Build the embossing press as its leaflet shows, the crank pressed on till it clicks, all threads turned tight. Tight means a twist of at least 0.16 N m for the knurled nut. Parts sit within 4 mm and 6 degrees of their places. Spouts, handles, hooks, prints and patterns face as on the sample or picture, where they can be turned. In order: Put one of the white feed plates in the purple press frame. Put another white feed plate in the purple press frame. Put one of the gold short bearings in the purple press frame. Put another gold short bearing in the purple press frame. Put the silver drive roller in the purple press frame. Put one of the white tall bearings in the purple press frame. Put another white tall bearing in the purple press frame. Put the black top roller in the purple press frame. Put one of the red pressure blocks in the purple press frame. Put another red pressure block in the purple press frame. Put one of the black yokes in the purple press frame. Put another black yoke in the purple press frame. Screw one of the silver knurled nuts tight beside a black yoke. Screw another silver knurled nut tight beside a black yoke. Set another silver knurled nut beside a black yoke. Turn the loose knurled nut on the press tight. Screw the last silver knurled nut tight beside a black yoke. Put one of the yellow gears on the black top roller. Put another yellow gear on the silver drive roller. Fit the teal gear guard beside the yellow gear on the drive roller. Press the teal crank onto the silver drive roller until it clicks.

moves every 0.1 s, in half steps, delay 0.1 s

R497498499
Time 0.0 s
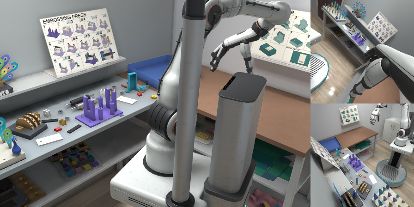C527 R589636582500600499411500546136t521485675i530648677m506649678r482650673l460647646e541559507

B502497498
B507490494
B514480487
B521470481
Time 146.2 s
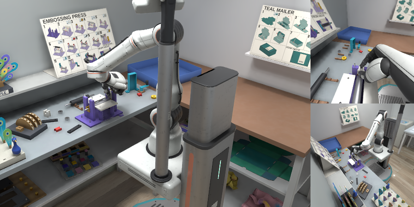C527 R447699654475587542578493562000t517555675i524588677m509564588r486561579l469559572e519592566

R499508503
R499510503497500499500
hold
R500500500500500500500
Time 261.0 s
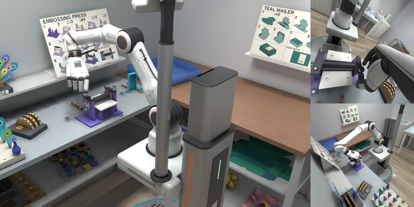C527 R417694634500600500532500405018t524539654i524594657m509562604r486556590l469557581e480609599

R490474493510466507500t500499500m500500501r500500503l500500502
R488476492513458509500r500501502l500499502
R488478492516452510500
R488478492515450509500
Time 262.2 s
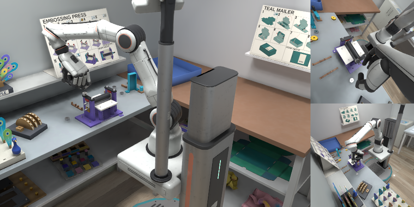C527 R406682631477597510595525479018t523538654i524594657m509562605r486557594l469555585e482603583

R478498495509446500500
R478498495509446500500
R480502496506448499500
R488508497505450498500
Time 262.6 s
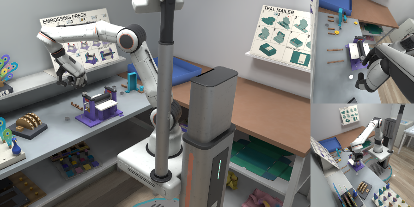C527 R400683629474596505595525520018t523538654i524594657m509562605r486557594l469555585e483602579

R490514498507448497500
R493520499507448497500
R496522500506448495500
R496522502506448495500
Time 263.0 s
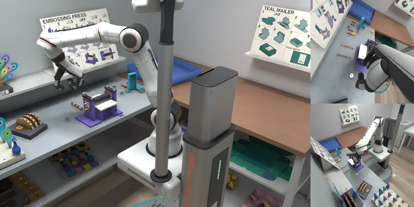C527 R397686629476597499581520556018t523538654i524594657m509562605r486557594l469555585e486600576

R496522500508448494500
R496520500507448492500
R496520500507448492500
R496520500507450492500
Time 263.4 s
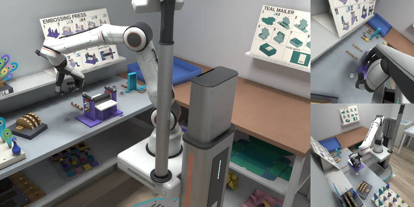C527 R396691628483598495553513584018t523538654i524594657m509562605r486557594l469555585e490598574

R495522498507450492500
R495522498507450492500
R495522498507450492500
R493524499509452491500
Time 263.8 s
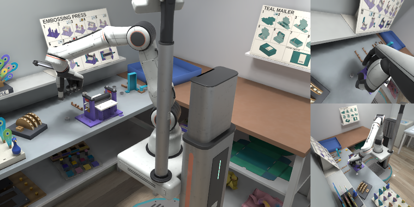C527 R395697628492600495517506598018t523538654i524594657m509562605r486557594l469555585e493597572

R490534498507458492500
R488550497505468496500
R488564497504482498500
R490570498
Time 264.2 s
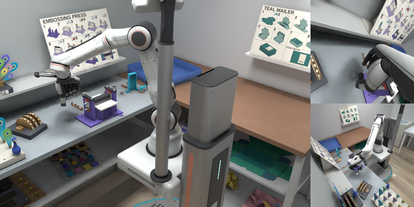C527 R392705627500600499485501599018t523538654i524594657m509562605r486557594l469555585e493597572

R495560498501500502500
R500538500
R504516500
hold
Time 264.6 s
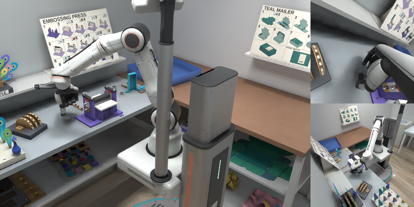C527 R391717627501600500482500598018t523538654i524594657m509562605r486557594l469555585e487599574

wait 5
R503498501
hold
hold
R505506502
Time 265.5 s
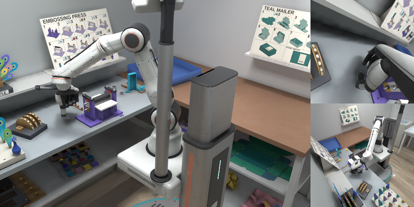C527 R391718627500600500483500599018t523538654i524594657m509562605r486557594l469555585e487599574

R510518502
R512532503
R514538502
R512536503
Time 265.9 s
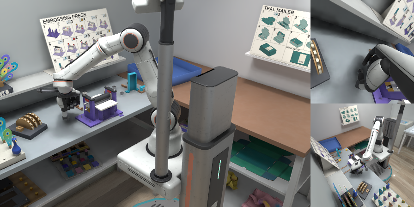C527 R393723627500600500483500599018t523538654i524594657m509562605r486557594l469555585e486599574

R510528502t501503500i501497500
R507516501t501505500i501495500
R503506501i501495500
Rt500503500i500495500
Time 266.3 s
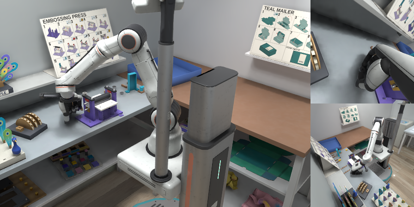C527 R394728628500600500483500598013t524542654i525591657m509562605r486557594l469555585e484601575

R502500499i500495500
Rt500502500i500495500
Rt500499500i500498499
Rt501503498i501496497m500500497r500500497l501500497
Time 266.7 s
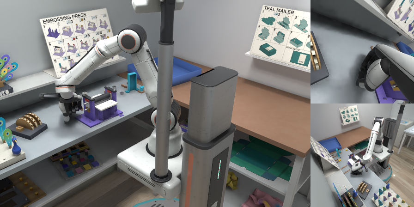C527 R394729628500600500483500599009t524543655i525587657m509562605r486557594l469555585e484601575

Rt501507497i502493496m500499495r500500496l501501496
R503498501t501508497r500500496
R501494502t501509497i501492497m500500495r500500496l501501496
R501486502m500500495r500500496
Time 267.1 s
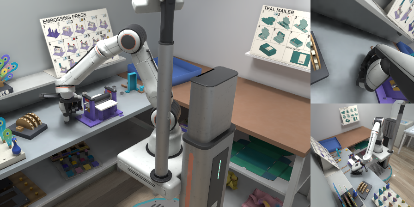C527 R394729628500600500483500599008t525544654i526586656m509561600r486557589l470556581e484601575

R500466500498498501500m500500496r500501496l501501497
R502444499497496499500i501491497m500500496r500501496l500501497
R503418501495494498500m500500496r500501496l500501497
R503400503492490497500m500500496r499501496l500501497
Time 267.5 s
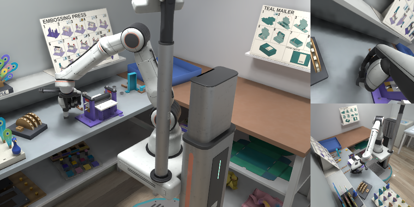C527 R394720628501600499481501598007t525544654i525585657m509561594r486558584l470558576e487599574

R501390502489488496500m500501497l500501497
R501390502489490496500m500502498r499502498
R504392505489490496500
R513400509491488495500m500502499r500502499
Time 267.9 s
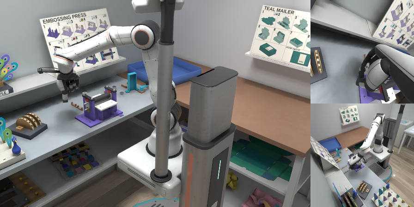C527 R394697628503600492474508596008t525544654i525585657m509563590r486559580l469559573e497596573

R531424521493488499500
R551452534496488500500
R571478549498488501500
R583492557502488504500
